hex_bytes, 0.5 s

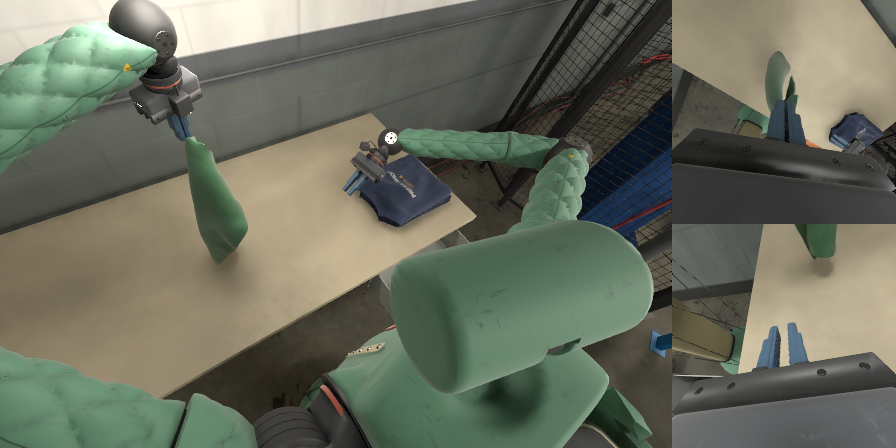R 111 771 671, -61 58 -54, -66 0 75, 12. L -284 452 525, -7 99 10, 57 -4 82, 2. Base. Camera 1828, 7 82 57, 100 -9 0

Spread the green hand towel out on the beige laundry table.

800800800800800800E36555A359518297C296CFFF800800800
